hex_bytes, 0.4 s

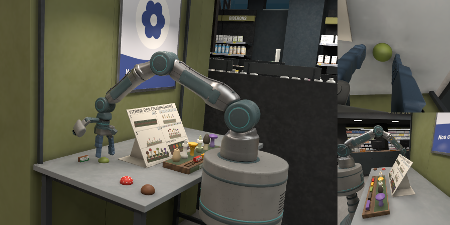R -305 529 1682, -7 100 -7, -69 -10 -72, 65. Base. Camera 569, 1 17 98, 100 -7 0

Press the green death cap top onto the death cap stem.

7F67DE93D800800800472800800800
